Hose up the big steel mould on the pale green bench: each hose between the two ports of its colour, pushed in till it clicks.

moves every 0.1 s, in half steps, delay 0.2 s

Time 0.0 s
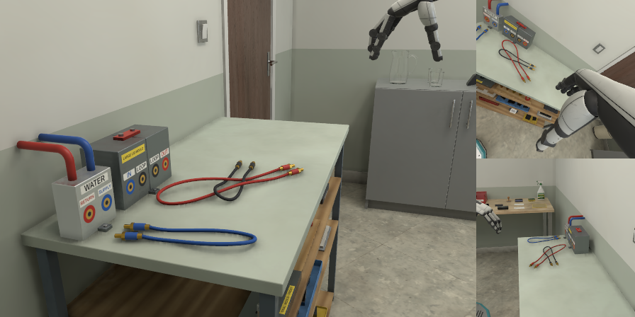C518 R612521547500600500412500547136t521485675i530648677m506649678r482650673l460647646e672463437

hold
Ri499500500m500498500
Ri497500500m500473498r500485502l500497502
Ri494500500m501437479r501441491l502469509
Ri493500499m502425446r502417458l509424494
Rm503448440r503433425l510416454
Rm502480460r502472437l506449436
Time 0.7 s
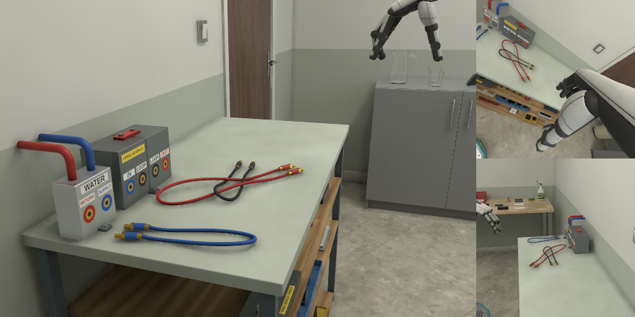C518 R612522547500600500412500547117t521484675i525648677m506597664r483604669l462623654e672463437

Rr501496469l501488453
R500500500m500499491r501500493l500502480
Rr500500497l501500495
Rr500500498l501500497 B503502500
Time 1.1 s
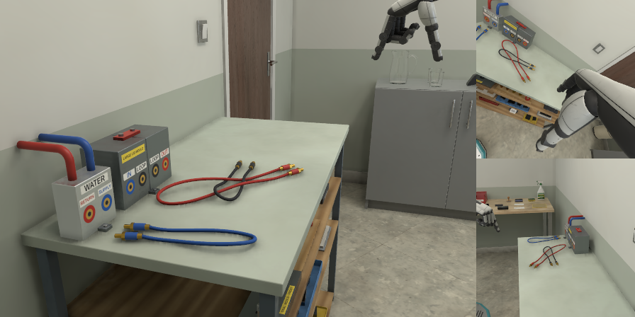C518 R612521547500600500412500547097t521484675i522643678m509562611r485557596l469554590e672463437

Rl501501498 B512506500
B524512500
B535518500
Rl500500499 B544523500
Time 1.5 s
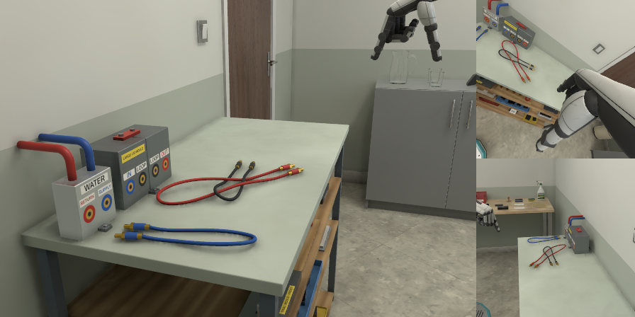C518 R609521547499600500412499547097t521484675i522643678m509562606r486557594l470555586e666463437

B552526499
B554527499
B556529500
B554528500
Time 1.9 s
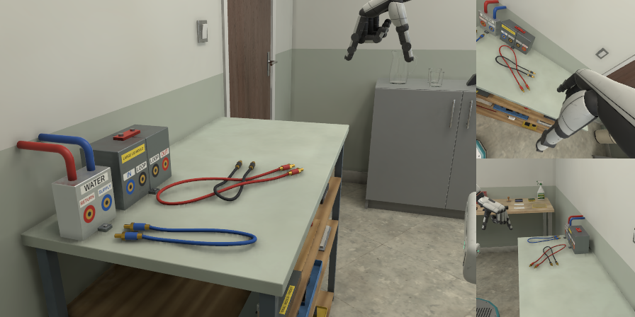C518 R587522548499600500412499547097t521484675i522643678m509562606r486557594l470555585e642463438

B550525499
B543522499
B533517500
B523512500
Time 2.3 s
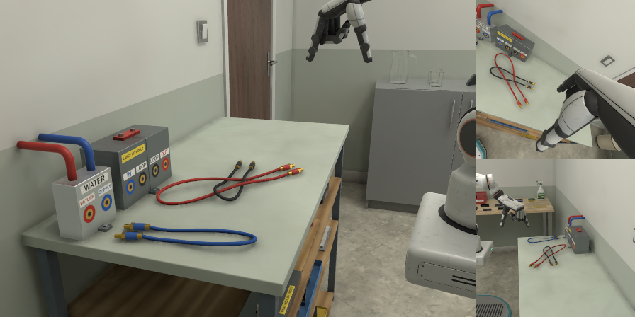C518 R560522548500600500412500547097t521484675i522643678m509562606r486557594l470555585e618463438

B512506500
hold
hold
hold
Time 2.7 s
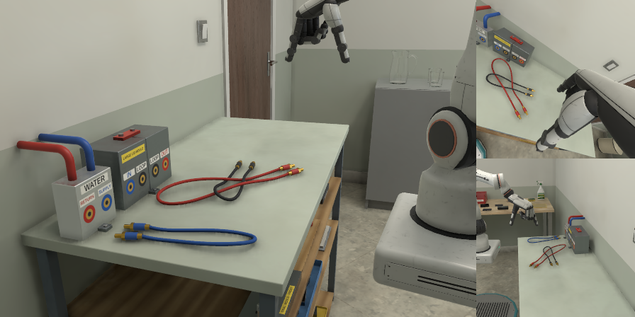C518 R551522548500600500412500547097t521484675i522643678m509562606r486557594l470555585e611463438

hold
R496504499500506500500t500501500i500501500
R494508498500512500500t500506501i500495500
R490516497500522500500t500511501i500490500
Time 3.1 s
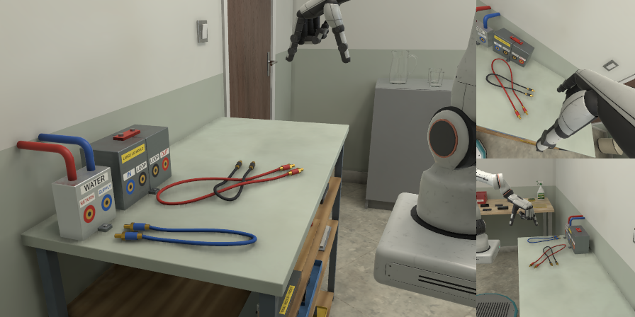C518 R552522549500600500412500547097t521484675i522643678m509562606r486557594l470555585e611463438

R486522498501532498500t500515501i500488500
R482526497501536498500t500513501i500489500
R482526497501536498500t500512500i500488500
R484526497501536498500t500512500i500489500
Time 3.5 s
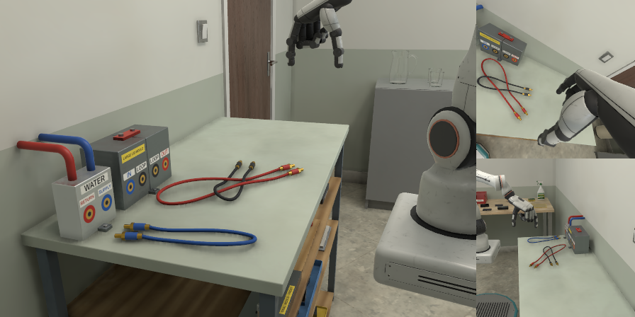C518 R549526548501600499423501563076t522499677i522631678m509562606r486557594l470555585e613463434

R482526497501536498500t500510500i500489500
R482526497500536500500t500510500i500489494
R482526497500536500500t500509498i500488487
R482528497500538500500t500509494i502488480
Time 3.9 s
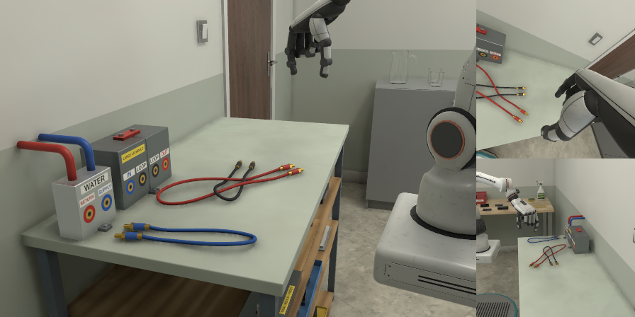C518 R545532548501600498442503582054t522513677i522616678m509562606r486557594l470555585e615463433

R482526497501538498500t500509488i502490485
R482528497501536498500t501508484i502490493
R482528497500536500500t500504491i501490499
R480528496498538499500t501506491i500495500
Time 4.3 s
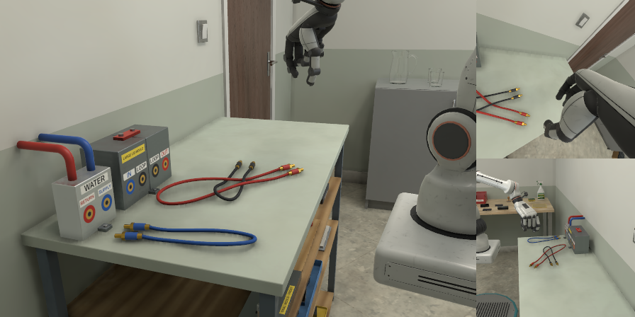C518 R542538547501600497467503594033t522526667i524599657m509562606r486557594l470555585e616463436

R480526496498536499500t501511494i500494500
R482526497498536499500
R484526497500536500500t501508498
R482528497500536500500t501503500
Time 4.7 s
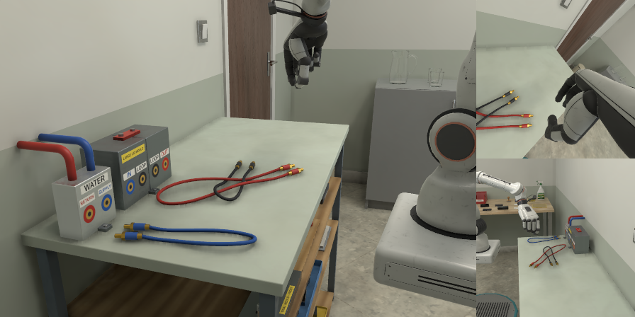C518 R537544546500600496494504600018t523537655i524590657m509561606r486557594l470555585e613462442

R482528497498536499500t501502500
R482528497498538499500t500502500
R482526497498536499500t500499500i500499499
R482526497498536499500t500503499i501495498m500501498r500501498l501500499
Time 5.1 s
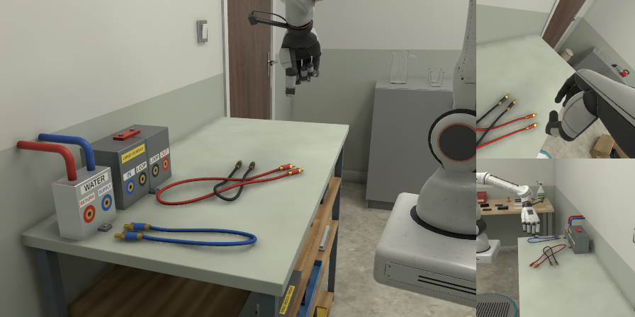C518 R534550545499600495522505597012t524542655i525589657m509561606r486557594l470555585e606462448

R482528497498536499500t500502500i500499500m500501500r500501500l501500500
R482528497498536501500t500503499i500498499m500501500r500500499
R482528497498536501500t500501500i500502500m500500501r500500501
R482528497498536499500i500501500m500500501
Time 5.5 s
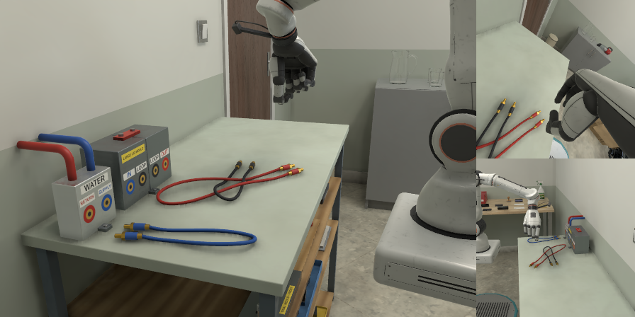C518 R529556545497600495549506587009t524544654i525587656m509562605r486557593l470555584e597463456

R482528497498534499500
R482526497499534502500
R482526497499536502500
R482526497498536501500
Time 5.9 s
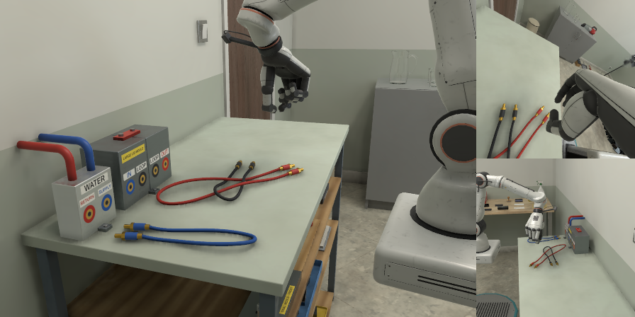C518 R525562544495600495570507571009t524545654i525588656m509562605r486557594l470555585e587466462

R482528497498536501500
R482528497499536502500
R482528497499536502500
R482526497499536502500
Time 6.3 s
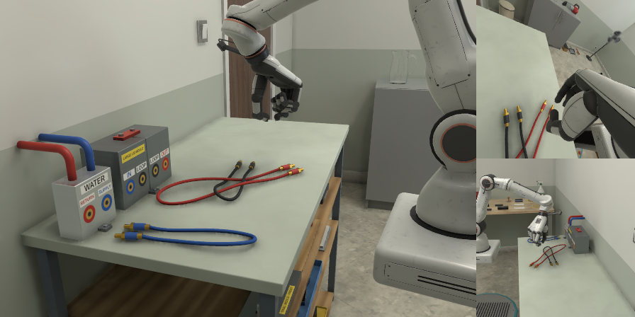C518 R521568543493600496587508549009t524545654i525588656m509562605r486557594l470555585e578470469

R482526497498536501500
R482526497499536504500
R484528497499536504500
R485526495499536502500
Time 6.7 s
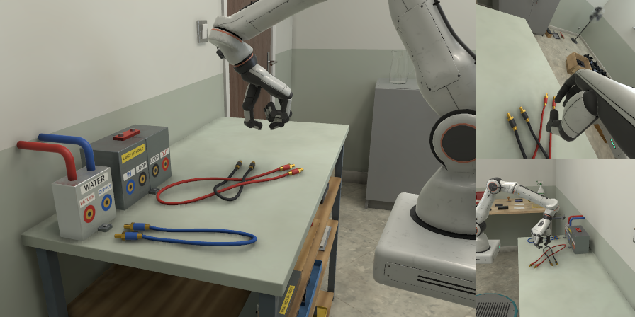C518 R516574543491600498597509523009t524545654i525588656m509562605r486557594l470555585e570476475

R482526497499536502500
R482526497499536502500
R484526497499536504500
R484524497501534504500
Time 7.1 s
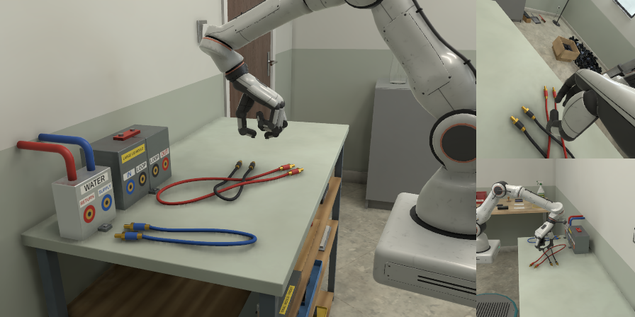C518 R512580542490599501599510495009t524545654i525588656m509562605r486557594l470555585e563482480

R486520498501528502500
R490516497499520502500
R494510498499514502500
R498504499499508502500
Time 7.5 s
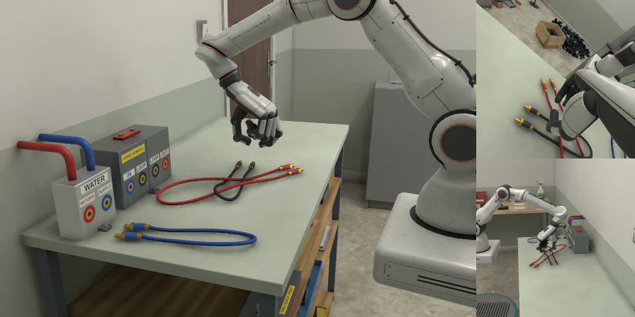C518 R508586542489599504595511472009t524545654i525588656m509562605r486557594l470555585e560487484

R500500500
hold
hold
hold
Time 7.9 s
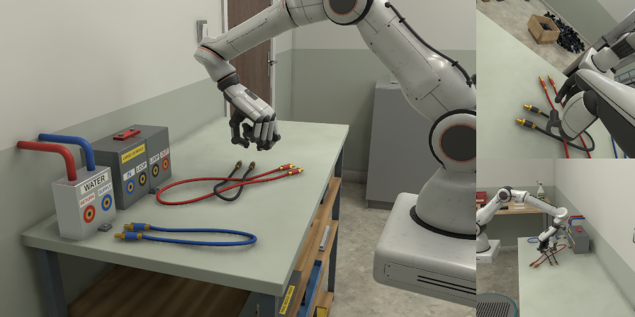C518 R507587542489599504594512467009t524545654i525588656m509562605r486557594l470555585e559488485

hold
R502496499
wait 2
R502498499
hold
R502500501
R503506503497498503500
R504514507494494507500
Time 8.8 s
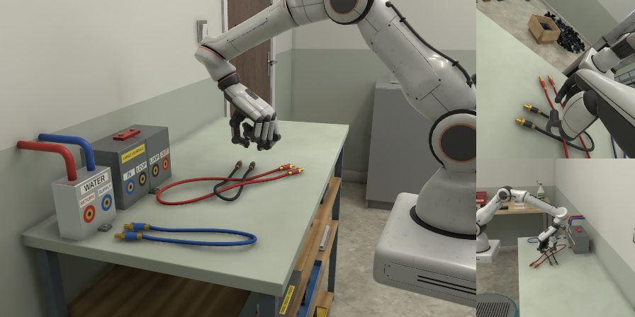C518 R508587542489599504594512467009t524545654i525588656m509562605r486557594l470555585e560487485

R506526516489490509500
R505540525485484514500
R505546526483482516500
R505546525483484514500
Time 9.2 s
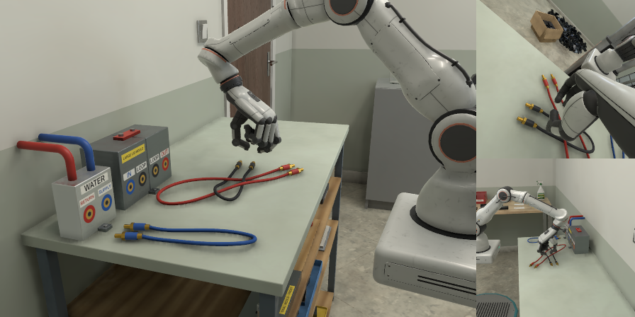C518 R508591544484599497595515472009t524545654i525588656m509562605r486557594l470555585e560489489

R504542516489488509500
R504538507494494505500
R508526500498504499500
R516516496500510494500
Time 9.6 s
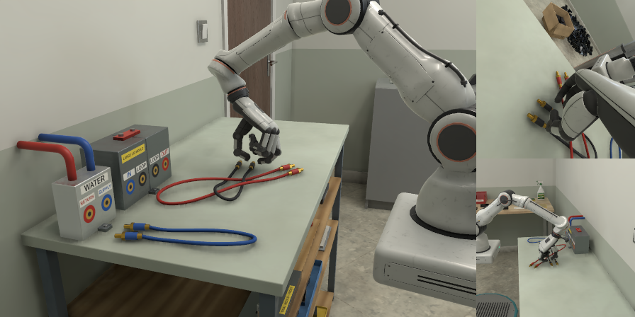C518 R508601548477596484596520480009t524545654i525588656m509562605r486557594l470555585e559494494

R518508495499512489500
R518504495497512489500
R514502496498510493500
Ri499502501
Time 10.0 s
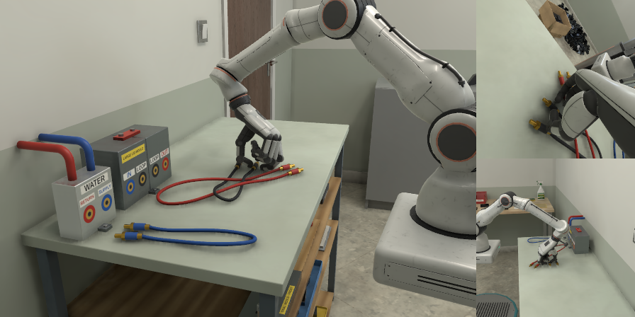C518 R511605548481597484595515473008t524545654i525587656m509562605r486557594l470555585e559496496

R498500499t500500501
R492500500t500503500i500499501
R492502500t500505500i500496501
R496502499500500500500t500505500
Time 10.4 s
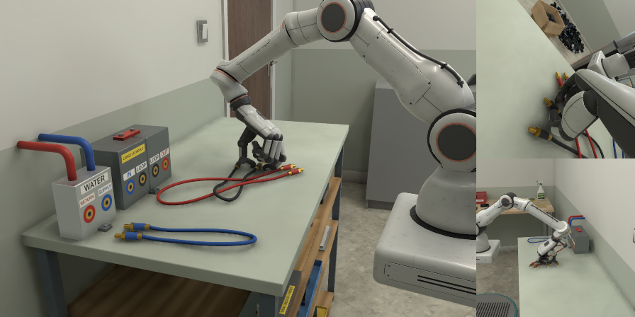C518 R512605548482597484595512470009t524545655i525588656m509562606r486557594l470555585e558497496

Ri501496500
Rt500503500i501495500
Rt500498500
Rt501509495i501491496m500500498r500500498l500500498
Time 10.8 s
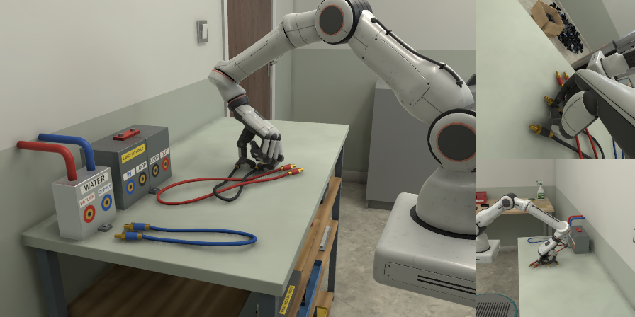C518 R511605548483597484595512470002t524550655i526584656m509562605r486557594l470555585e558498497

Rt503521488i504482489m500499495r500500496l500500496
Rt504530482i505475483r500500496l501500496
Rt504528484m500500495r500500496l501501496
Rt505528485i500474484m500500495r500500496l501501496
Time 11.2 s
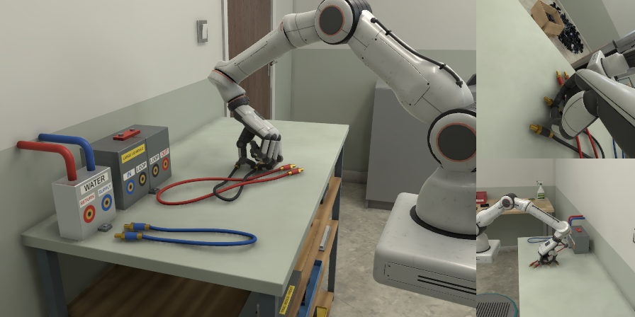C518 R511605548483597484595512470000t525552653i531581655m509561602r486557591l470555582e558498497

Rm500500496r500501496
Rm500500496r500501496l500501497
R501500496m500500496r500501496l500501497
R500492492i505474482m500500496r500501496l500501497
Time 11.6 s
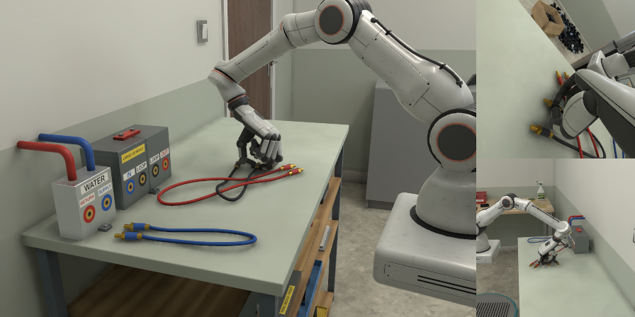C518 R511605548483597484595512470000t522552653i527581656m509561596r486557586l470557577e558498497

R502478486m500501496r499501497l500501497
R502466473500508500500t507526486i504476484r499501497
R502464457500520500500t506522489i504479488m500501497r499501497l500501497
R501474448500530500500t506518491i503483490m500501497r500501497
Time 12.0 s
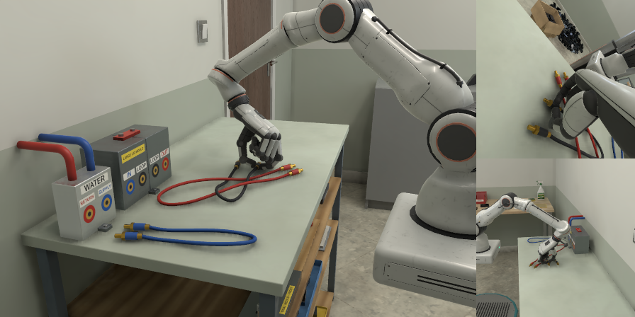C518 R511602546482597484594512469000t523552653i526581656m509562591r486558581l469558573e559495495

R500488450498536499500t505517492m500502498r500502498l500502499
R502496452498538499500t506520490i503480488r500502500l500501500
R501498454498536501500t506524487i505478486r499502500
R501498454498536501500t505527485i505475484m500500501l501499501
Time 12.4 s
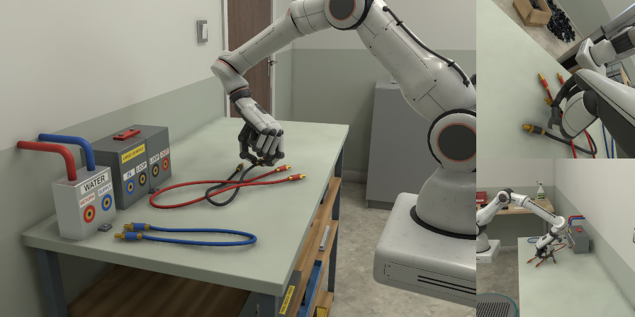C518 R511598536480597489585512448000t524552654i526581656m509564588r486560578l468560571e563489490

R502500452498538501500t505529483i505474482r500501500
R502500452499536502500
R503500449499538502500
R505502443498538501500
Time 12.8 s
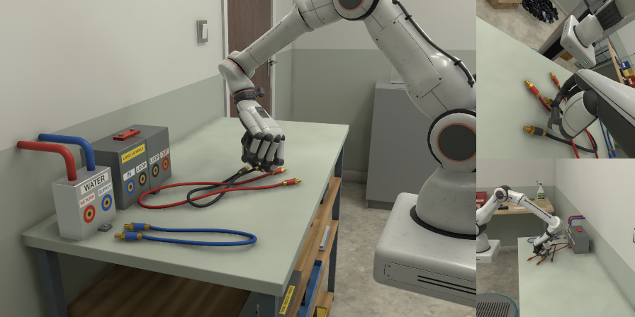C518 R510598527477597495567512427000t524552654i526581656m509564588r486561579l469559572e567483486

R508504440498536501500
R508506444498530501500
R508506452498524501500
R505504468498516501500
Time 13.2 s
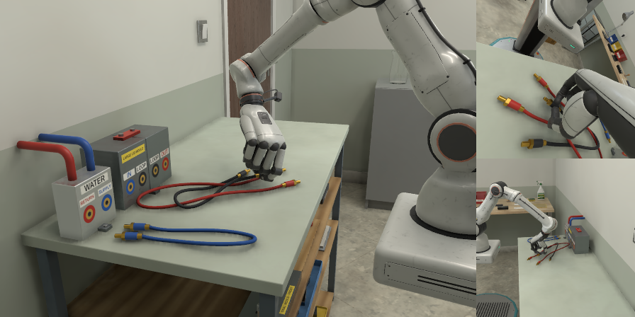C518 R511599515477597502544513411000t524552654i526581656m509564588r486561579l469559572e572477480

R505500483499508502500
Rt506528484
Rt506524487i505477486m500500499l500501500
R501498498t505520490i504481489m500501497r499502497l500501498
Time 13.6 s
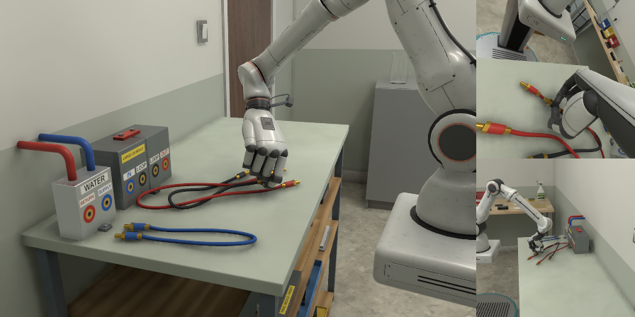C518 R512601509477597505535513407000t524552654i526581656m509564588r486561579l469559572e574475478

Rt504516492i503485491l500501498
Rt503513494i502488493m500500499r500501499l500500499
Rt503513494m500500501r500500501l501500501
R502498501
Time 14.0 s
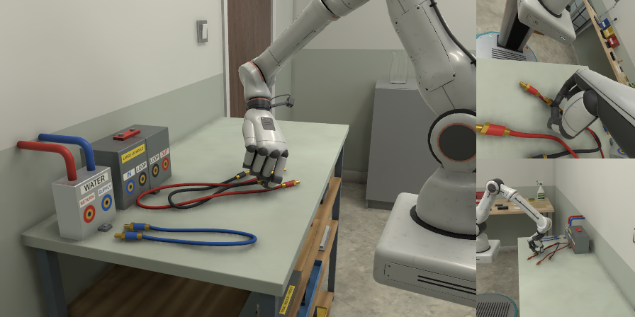C518 R512601509476597504535512407000t525551654i526581656m509565586r485562577l468561570e574475478

R501498504498498499500m500499502r500499501l501499502
R498500512496492499500
R493504523495486496500
R491508529493482494500t503516492i503486492m500500501
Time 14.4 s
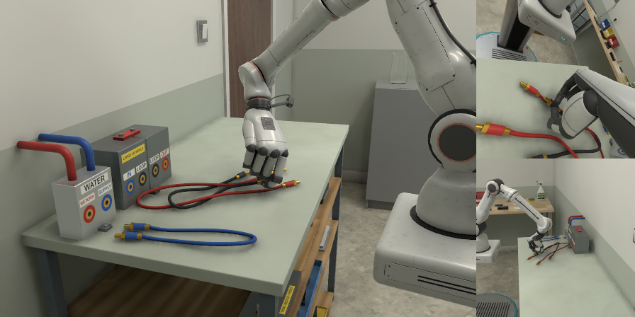C518 R512600510477597503536511407000t525551654i526581656m509564588r486562578l468560571e573476479

R492514527494484492500t504519490i504483490
R494518519496488493500t504522488i504480488
R497514511497494495500t504525486i502477485
R501506504499498498500t504521489i499479487
